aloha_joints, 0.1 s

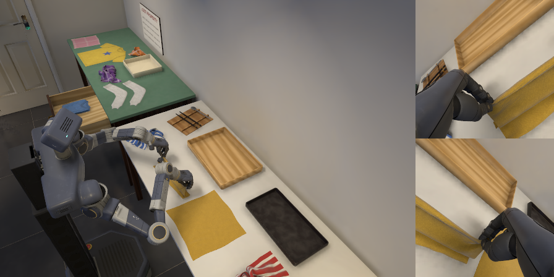R joints 41 67 -72 103 42 -86 46, 535 -144 889, 0 0 -100, 100 7 0, 0, tips 11 49 120, 18 55 125, 4 58 126, -13 49 122, -28 51 109. L joints 36 63 -69 104 37 -92 49, 527 128 890, 0 0 -100, -100 2 0, 0, tips 15 -41 125, 22 -52 126, 6 -51 126, -12 -47 121, -28 -49 109. Torso joints 485. Base. Camera 112 -1120 2159, 38 65 -66, 87 -50 0
[0.635, 1.105, -1.203, 1.821, 0.638, -1.605, 0.862, 0.00, 0.015, -0.041, 0.125, 0.022, -0.052, 0.126, 0.006, -0.051, 0.126, -0.012, -0.047, 0.121, -0.028, -0.049, 0.109, 0.717, 1.164, -1.256, 1.799, 0.736, -1.502, 0.804, 0.00, 0.011, 0.049, 0.120, 0.018, 0.055, 0.125, 0.004, 0.058, 0.126, -0.013, 0.049, 0.122, -0.028, 0.051, 0.109, 0.485, 0.000, 0.000, 0.000]

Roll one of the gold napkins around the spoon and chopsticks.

[0.635, 1.113, -1.204, 1.813, 0.645, -1.598, 0.862, 0.00, 0.020, -0.078, 0.105, 0.019, -0.030, 0.116, 0.005, -0.040, 0.120, -0.012, -0.047, 0.121, -0.027, -0.049, 0.109, 0.711, 1.168, -1.252, 1.790, 0.737, -1.500, 0.801, 0.00, 0.019, 0.071, 0.108, 0.020, 0.036, 0.116, 0.005, 0.045, 0.120, -0.013, 0.050, 0.122, -0.027, 0.052, 0.109, 0.485, 0.000, 0.000, 0.000]
